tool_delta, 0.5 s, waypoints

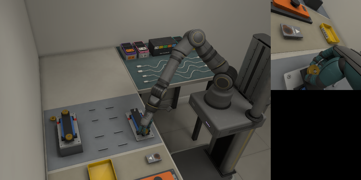R 89 940 800, 1 100 0, -62 1 -78, 20, tips 14 23 104, 20 54 105, 2 56 105. Base. Camera 988, 3 64 77, 100 -4 0

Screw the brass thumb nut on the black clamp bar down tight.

R498500499499500559483t502535483i498483493m502480491 B500500500
